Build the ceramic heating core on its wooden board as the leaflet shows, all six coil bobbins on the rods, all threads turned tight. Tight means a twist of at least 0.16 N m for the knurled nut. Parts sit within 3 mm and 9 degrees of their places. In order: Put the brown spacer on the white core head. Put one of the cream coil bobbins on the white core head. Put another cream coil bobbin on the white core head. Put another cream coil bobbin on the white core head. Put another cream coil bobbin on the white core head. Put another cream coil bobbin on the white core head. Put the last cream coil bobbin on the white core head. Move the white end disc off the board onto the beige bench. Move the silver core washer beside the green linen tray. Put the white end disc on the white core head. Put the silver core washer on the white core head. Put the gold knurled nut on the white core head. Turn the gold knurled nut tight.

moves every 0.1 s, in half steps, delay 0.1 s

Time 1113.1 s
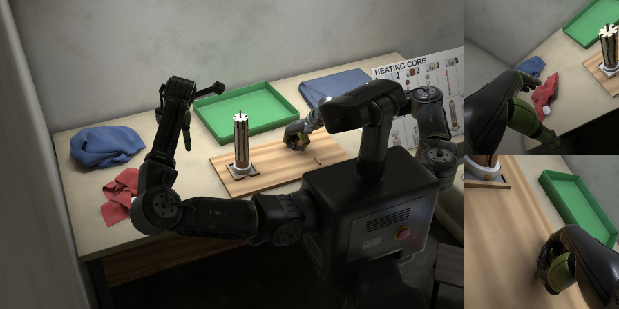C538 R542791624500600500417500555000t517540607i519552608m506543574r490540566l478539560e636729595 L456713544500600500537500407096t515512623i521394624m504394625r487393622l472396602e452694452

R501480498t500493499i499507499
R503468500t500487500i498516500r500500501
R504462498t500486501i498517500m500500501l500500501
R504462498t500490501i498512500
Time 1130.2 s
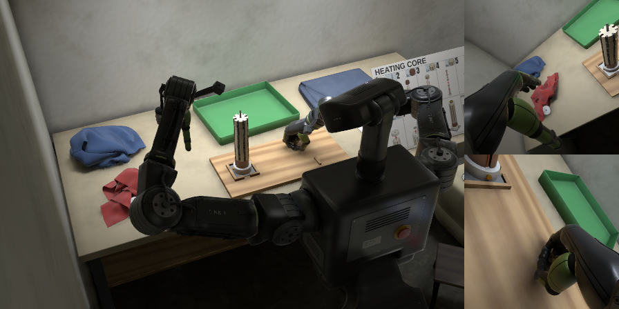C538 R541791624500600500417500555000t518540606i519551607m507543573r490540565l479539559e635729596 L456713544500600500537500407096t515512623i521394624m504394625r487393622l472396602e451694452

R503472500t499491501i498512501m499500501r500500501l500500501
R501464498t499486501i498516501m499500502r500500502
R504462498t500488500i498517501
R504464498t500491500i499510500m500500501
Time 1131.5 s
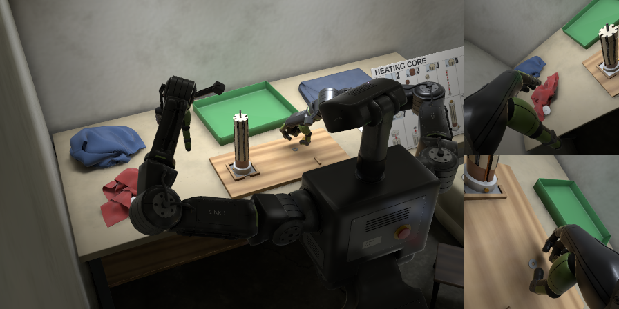C538 R542785624500600500417500555018t517524606i517570608m506543574r490540566l479539559e636726595 L456713543500600500537500407096t515512623i521394624m504394625r487393622l472396602e451694452

R503528500
R504522498
hold
R501500498
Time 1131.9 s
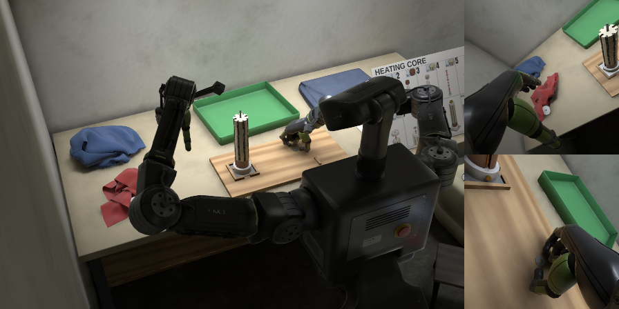C538 R542791624500600500417500555018t517524606i517570608m506543574r490540566l479539559e636729595 L456713544500600500537500407096t515512623i521394624m504394625r487393622l472396602e451694451

hold
hold
Rt500505500i500495500
hold
Ri500495500
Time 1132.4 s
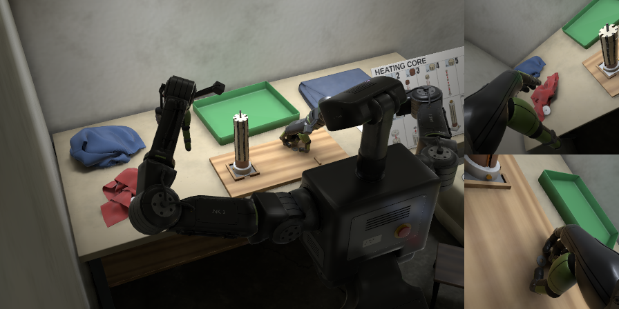C538 R542791624500600500417500555015t517526607i517568608m506543574r490540566l479539559e636729595 L456713544500600500537500407096t515512623i521394624m504394625r487393622l472396602e451694451

Ri501495500
Ri501495500
Rt501502500i501495500
Rt500503500i500495500
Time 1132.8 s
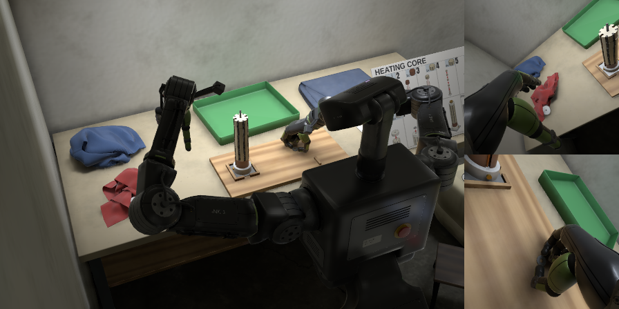C538 R542791624500600500417500555008t517529607i518561608m506543574r490540566l479539559e636729595 L456713544500600500537500407096t515512623i521394624m504394625r487393622l472396602e451694451

Rt500504500i500495500
Rt500504500i500495500
Rt500504500i501494500
Rt500503500i501494500
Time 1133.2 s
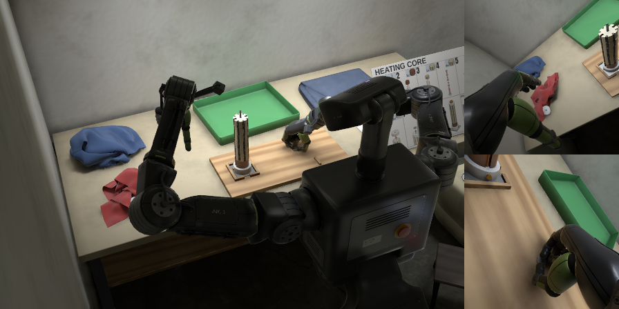C538 R542791624500600500417500555002t517533607i518556608m506543574r490540566l479539559e636729595 L456713544500600500537500407096t515512623i521394624m504394625r487393622l472396602e451694451

Rt500503499i501495499
Rt500503499
Rt500501499i500498498m500500499
Rt500502499i500496498m500500497r500500497l500500498
Rt500502499l501500497
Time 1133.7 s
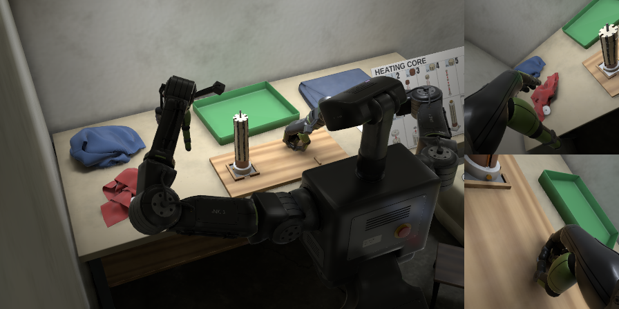C538 R542791624500600500417500555000t517537606i519551607m506543574r490540566l479539559e636729595 L456713544500600500537500407096t515512623i521394624m504394625r487393622l472396602e451694451

Rm500500497r500500497
Ri500499500m500500497r500500497l501501497
Rm500500497r500500497
R503496500
R503486500t500498500i499505500m500500501r500500501l500500501
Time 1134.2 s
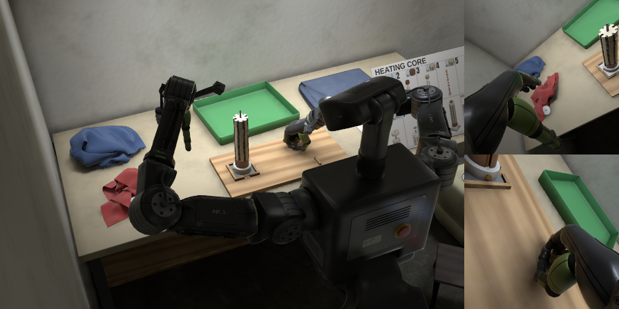C538 R542791624500600500417500555000t517537606i519549607m506543569r490540561l479540555e636729595 L456713544500600500537500407096t515512623i521394624m504394625r487393622l472396602e451694451

R503472500t500494500i498514501m500500502r500500503l500499502
R502464497t500490500i498519500m500499504r500500504l500498503
R502462497t500488501i498516500r499501503l500499503
R503464500m500500502r500500502
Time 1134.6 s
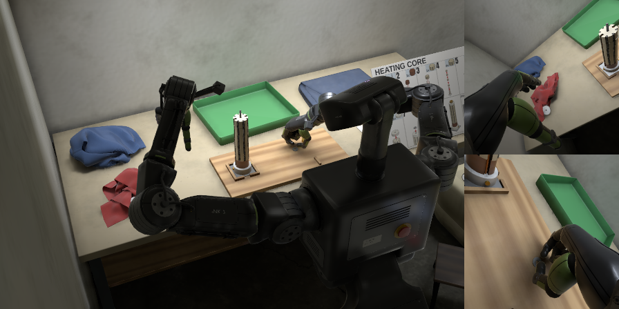C538 R542787624500600500417500555005t517532606i518561608m506543571r491540563l479539557e636727595 L456713544500600500537500407096t515512623i521394624m504394625r487393622l472396602e451694451

R503468500m500501502r500500502
R503480500l500501501
hold
hold
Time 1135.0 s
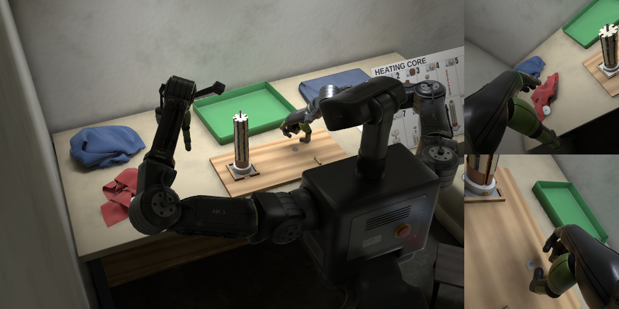C538 R542780624500600500417500555018t517524607i517570607m506543574r490540566l479539559e637724595 L456713543500600500537500407096t515512623i521394624m504394625r487393622l472396602e451694451

R501516498
R501532498
R501540498e497512500
R503538500
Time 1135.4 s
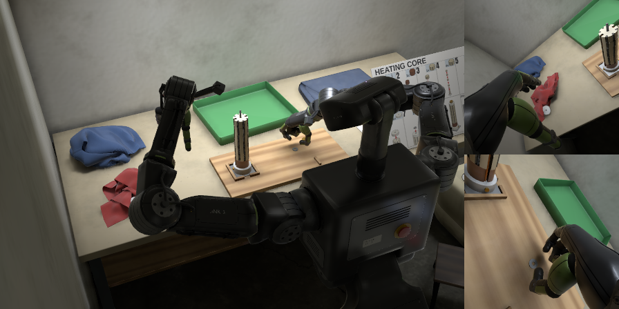C538 R542785624500600500417500555018t517524606i517570607m506543574r490540566l479539559e636726595 L456713544500600500537500407096t515512623i521394624m504394625r487393622l472396602e451694451

R503530500
R501518498
R501508498
hold
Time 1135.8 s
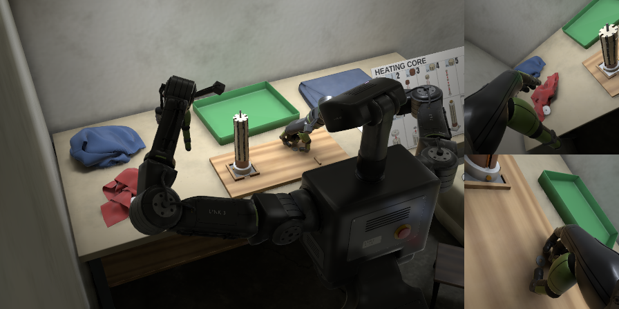C538 R542791624500600500417500555018t517524606i517570607m506543574r490540566l479539559e635728596 L456713544500600500537500407096t515512623i521394624m504394625r487393622l472396602e451694452

hold
Rt500505500i500495500
hold
hold
Ri501495500
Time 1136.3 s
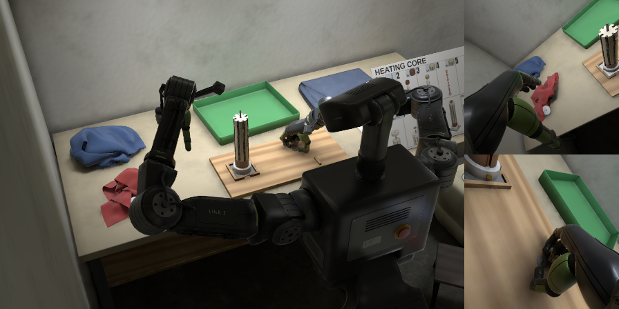C538 R542791624500600500417500555013t517527607i517567608m506543574r490540566l479539559e636728595 L456713544500600500537500407096t515512623i521394624m504394625r487393622l472396602e451694452

Rt500501500i501495500
Rt500501500
Rt500503500i500495500
Rt500504500i500495500
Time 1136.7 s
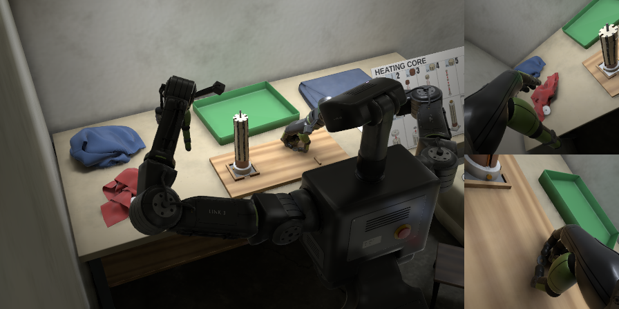C538 R542791624500600500417500555008t517530607i518561608m506543574r490540566l479539559e636728595 L456713544500600500537500407096t515512623i521394624m504394625r487393622l472396602e451694452

Rt500504500i500495500
Rt500504500i501495500
Rt500503500i501495500
Rt500503500i501495500
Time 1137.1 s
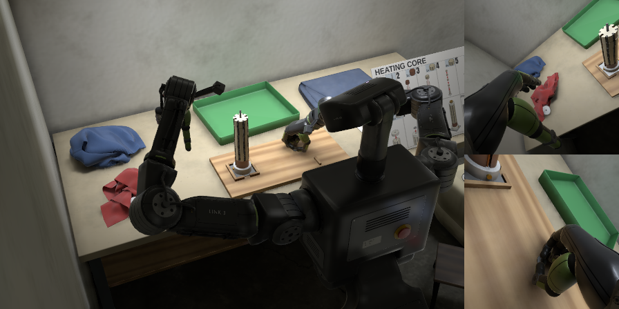C538 R542791624500600500417500555000t517534607i519555608m506543574r490540566l479539559e636728595 L456713544500600500537500407096t515512623i521394624m504394625r487393622l472396602e451694452

Rt500503500
Rt500503500i500498500
Rt500504500
Rt500505500
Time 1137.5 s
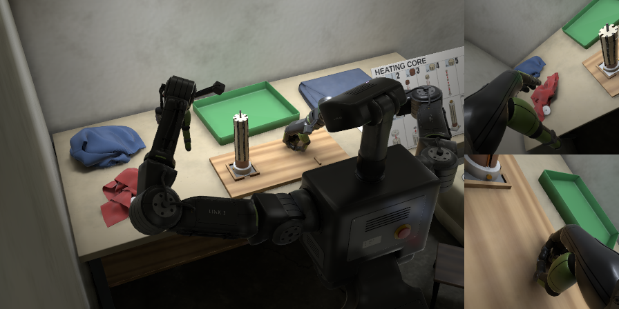C538 R542791624500600500417500555000t517538607i519551608m506543574r490540566l479539559e636728595 L456713543500600500537500407096t515512623i521394624m504394625r487393622l472396602e451694452

Rt500505500
Rt500502498i500498498r500500499
Rt501504497i501495497m500500497r500500497l500500498
R503498500t501503497i501495497m500500498r500500498l501500498
R503486500t500499499i500501499
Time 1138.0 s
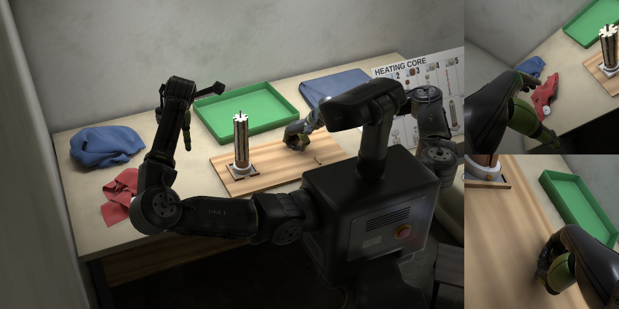C538 R542791624500600500417500555000t517540606i520551607m507543572r490540564l479539558e636728595 L456713544500600500537500407096t515512623i521394624m504394625r487393622l472396602e451694452

R503472500t500491500i498512500m500500501r500500501l500500501
R501462498t499485501i497518501m500500502r500500502
R502460497t500488500i498517501l500500502
R504464498t500491500
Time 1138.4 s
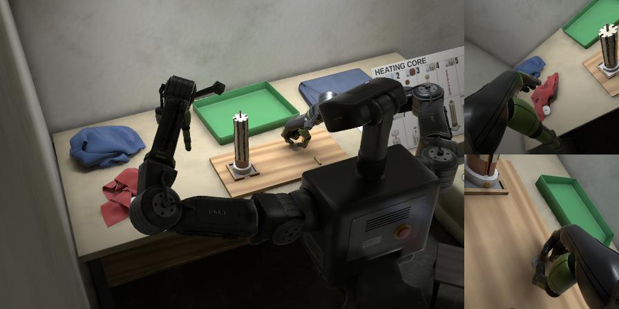C538 R542786624500600500417500555009t517530607i518564608m507543573r490540565l478539559e636726595 L456713544500600500537500407096t515512623i521394624m504394625r487393622l472396602e451694452

R503468500
R503480500
hold
hold
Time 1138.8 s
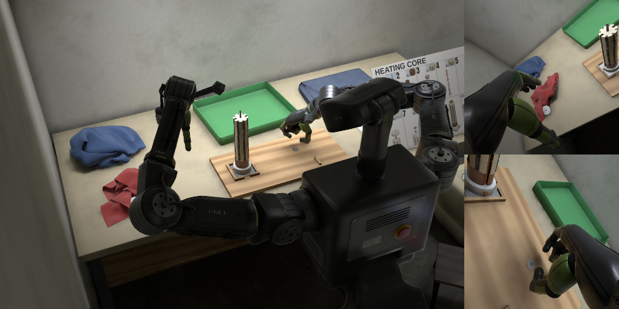C538 R542781624500600500417500555018t517524606i517570608m507543574r490540566l479539560e637724595 L456713544500600500537500407096t515512623i521394624m504394625r487393622l472396602e451694452

hold
R500514500
R500532500
R503540500
R503536500e500512500
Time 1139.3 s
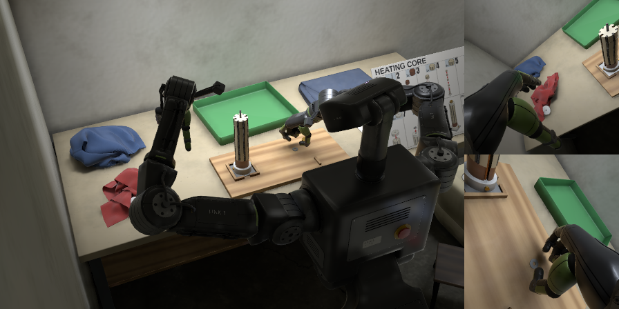C538 R542786624500600500417500555018t517524606i517570608m507543574r490540566l479539560e636727595 L456713544500600500537500407096t515512623i521394624m504394625r487393622l472396602e451694452

R503528500
R503518500
R501508498
R501502498
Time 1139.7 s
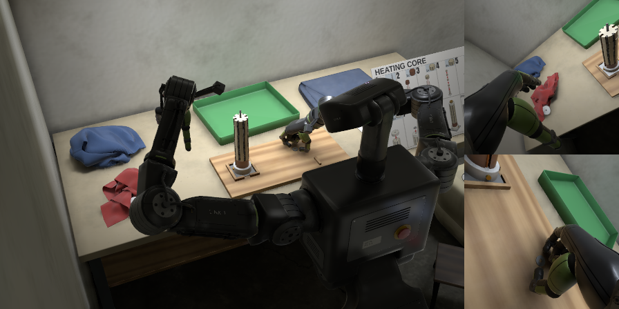C538 R542791624500600500417500555018t517524606i517570608m507543574r490540566l479539560e636728595 L456713544500600500537500407096t515512623i521394624m504394625r487393622l472396602e451694452

hold
hold
Rt500505500i500495500
hold
Ri500495500
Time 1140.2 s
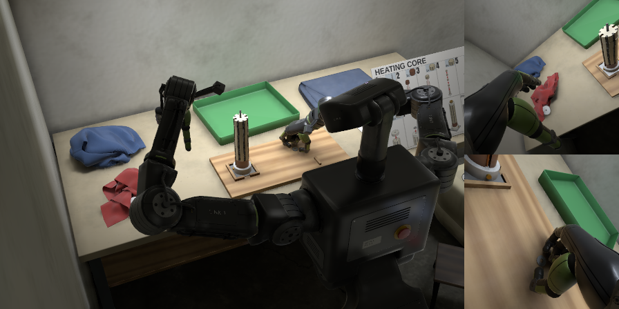C538 R542791624500600500417500555015t517526606i517568608m507543574r490540566l479539560e636729595 L456713544500600500537500407096t515512623i521394624m504394625r487393622l472396602e451694452

Ri501495500
Ri501495500
Rt500501500i501495500
Rt500503500i500495500
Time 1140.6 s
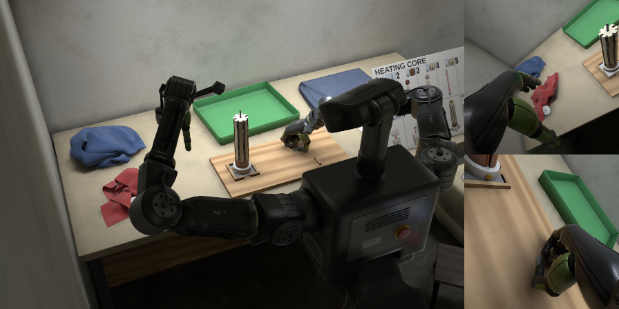C538 R542791624500600500417500555008t517529606i518561608m507543574r490540566l479539560e636729595 L456713544500600500537500407096t515512623i521394624m504394625r487393622l472396602e451694452

Rt500504500i500495500
Rt500504500i500495500
Rt500504500i501495500
Rt500503500i501495500
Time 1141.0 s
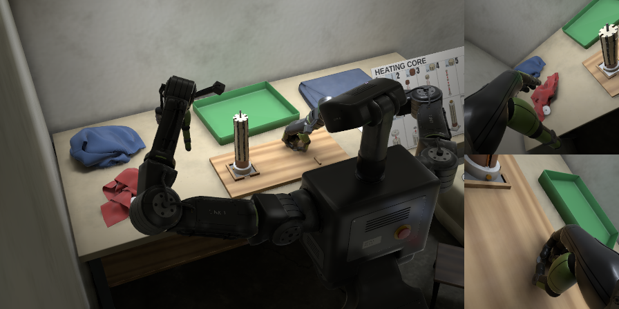C538 R542791624500600500417500555002t517533606i518556608m507543574r490540566l479539560e636729596 L456713544500600500537500407096t515512623i521394624m504394625r487393622l472396602e451694452

Rt500503500i501495500
Rt500503500
Rt500501499i500498499l500500499
Rt501503498i501496497m500500497r500500497l500500497
Rt501503498
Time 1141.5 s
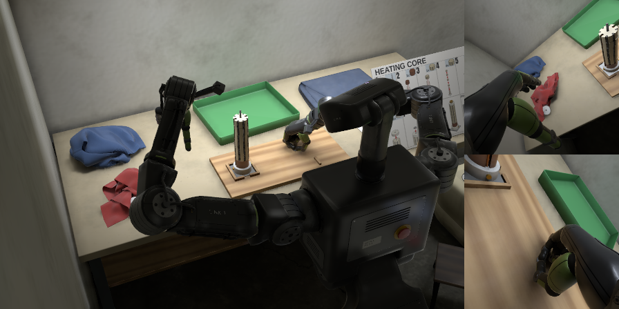C538 R542791624500600500417500555000t517537606i519551608m507543574r490540566l479539560e636729596 L456713544500600500537500407096t515512623i521394624m504394625r487393622l472396602e451694452

Rm500500497r500500497
Rt500501500i500499500m500500497r500500497l501501498
Rt500501500m500500497l501501498
R503496500
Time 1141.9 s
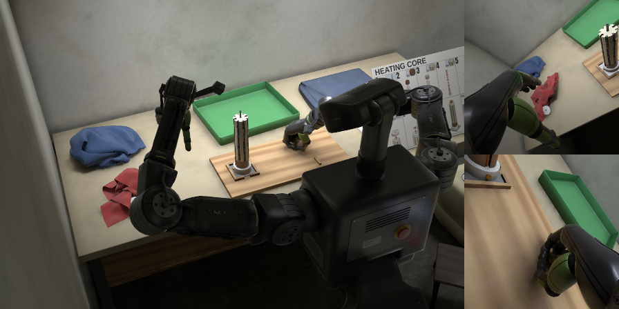C538 R542791624500600500417500555000t518538606i520550607m507544570r491540562l479540556e636729595 L456713544500600500537500407096t515512623i521394624m504394625r487393622l472396602e451694452

R503484500t500498500i499504500m499500500r499500500
R503472500t499493499i498513501m500500504r500500502l500499502
R501464498t499489500i497518501m500500506l500498503
R502462497t499488501i497516500m500500502r500500502
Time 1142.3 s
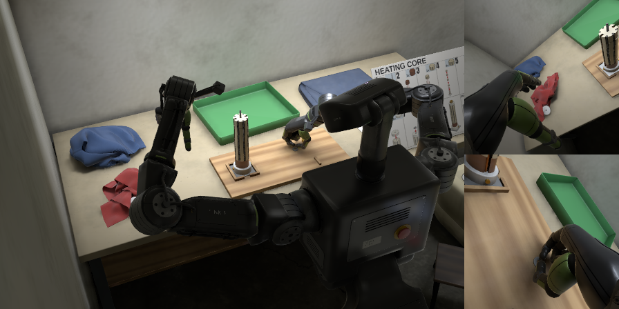C538 R542788624500600500417500555001t517534605i519557608m506543570r490540562l479540556e636727595 L456713544500600500537500407096t515512623i521394624m504394625r487393622l472396602e451694452

R504464498t500491503m500500502r500500502l500500502
R503468500t500496501m500500501r500500502
R503480500i500501500m500500502l500500501
Rr500500502l500500501
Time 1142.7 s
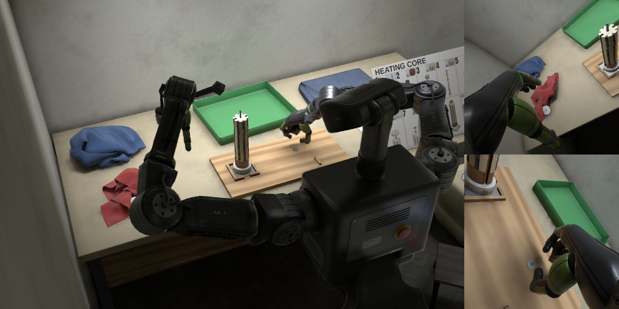C538 R542780624500600500417500555018t517524607i517570607m506543574r491540565l479539559e637724595 L456713543500600500537500407096t515512623i521394624m504394625r487393622l472396602e451694452

hold
hold
R501516498
R501532498
R501540498e493512502
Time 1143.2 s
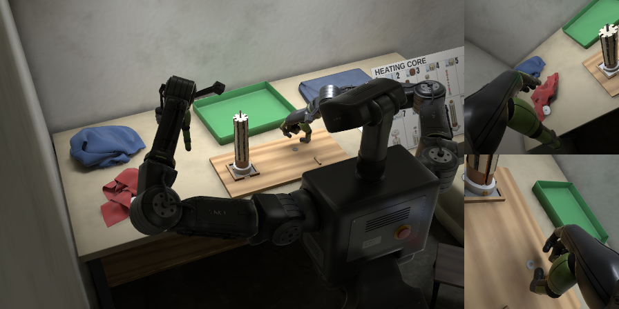C538 R542783624500600500417500555018t517524607i517570608m506543574r491540566l479539559e636726595 L456713543500600500537500407096t515512623i521394624m504394625r487393622l472396602e451694452

R501538498
R501528498
R504520498
R504506498
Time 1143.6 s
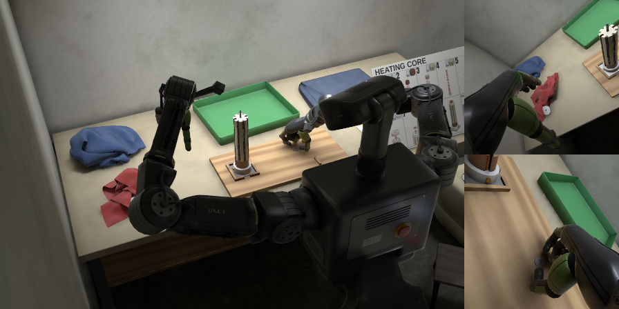C538 R542790624500600500417500555018t517524607i517570608m506543574r491540566l479539559e636728595 L456713544501600500537500407096t515512623i521394624m504394625r487393622l472396602e451694451

hold
R501498498
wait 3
Rt501505500i501495500
hold
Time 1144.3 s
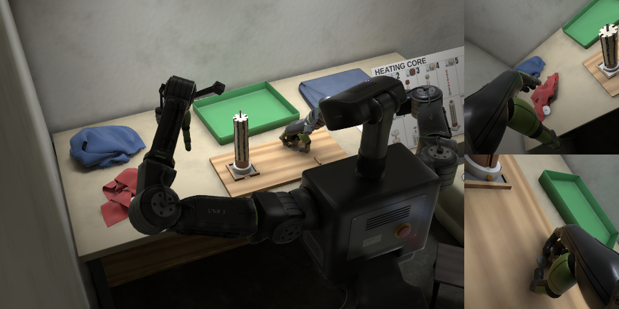C538 R542791624500600500417500555018t517524607i517570608m506543574r491540566l479539559e636728595 L456713544500600500537500407096t515512623i521394624m504394625r487393622l472396602e451694451

Ri500495500
Ri500495500
Rt500501500i500495500
Rt499497500i500495500
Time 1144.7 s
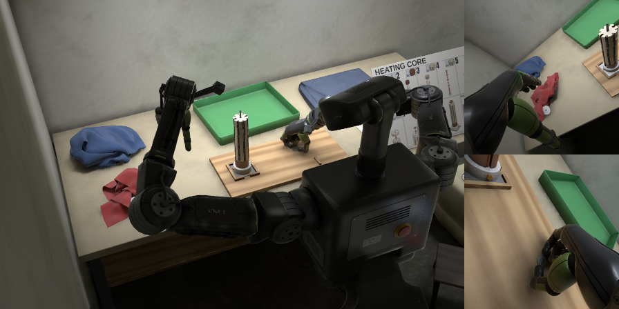C538 R542791624500600500417500555009t518529607i518563608m506543574r491540566l479539559e636728595 L456713544500600500537500407096t515512623i521394624m504394625r487393622l472396602e451694451

Ri500495500
Ri501495500
Ri501495500
Ri501495500
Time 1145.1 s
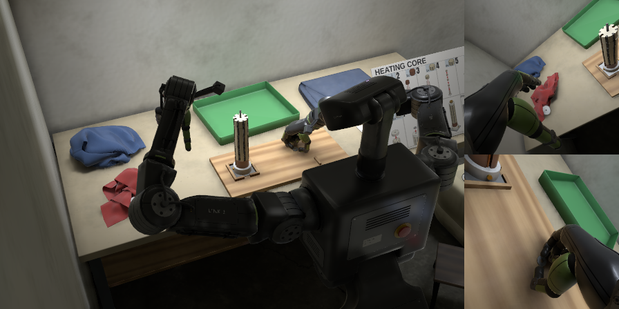C538 R542791624500600500417500555010t517526607i518558608m506543574r491540566l479539559e636728595 L456713544500600500537500407096t515512623i521394624m504394625r487393622l472396602e451694451

Ri500495500
Rt500501499i500499499
Rt500504498i500498498m500500499r500501498l500500499
Rt500505500i500498500m500501500r499500500l501500500
